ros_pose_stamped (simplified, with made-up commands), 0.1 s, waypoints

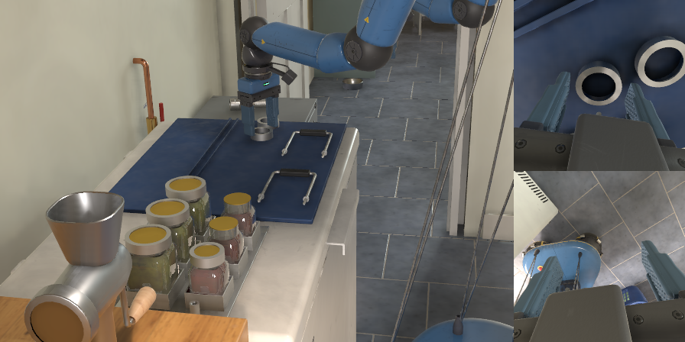R 507 -352 85, 0 0 -100, 0 -100 0, 94. L 540 155 39, 0 -1 -100, -13 -99 1, 66. Base. Camera -558 1522 677, 58 -71 -40, -79 -62 -5
right_pose: {position: {x: 0.5065, y: -0.3515, z: 0.0854}, orientation: {x: 1.000, y: 0.000, z: 0.000, w: 0.000}}
right_gripper: {position: 0.0940}
left_pose: {position: {x: 0.5396, y: 0.1554, z: 0.0391}, orientation: {x: 0.998, y: -0.067, z: -0.002, w: 0.003}}
left_gripper: {position: 0.0662}
base: {forward: 0.0000, left: 0.0000, turn_left: 0.000}

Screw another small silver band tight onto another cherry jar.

right_pose: {position: {x: 0.5068, y: -0.3520, z: 0.0858}, orientation: {x: 1.000, y: 0.000, z: 0.000, w: 0.000}}
left_pose: {position: {x: 0.5398, y: 0.1553, z: 0.0297}, orientation: {x: 0.998, y: -0.067, z: -0.001, w: 0.003}}
base: {forward: 0.0002, left: -0.0001, turn_left: 0.000}
